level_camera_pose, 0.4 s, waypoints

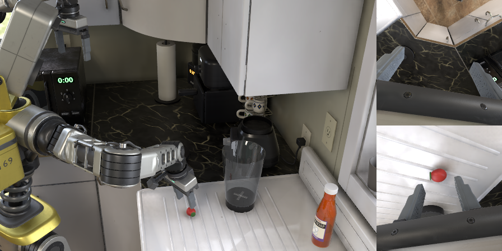R -9 876 1075, 19 97 17, -66 0 75, 50. L -366 485 1329, 0 100 0, -81 0 59, 110. Camera 948, 0 49 87, 100 0 0
R498719519519597517434500575050 L408621582500600500419500559110

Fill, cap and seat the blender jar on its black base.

R499724520520597517434500575047
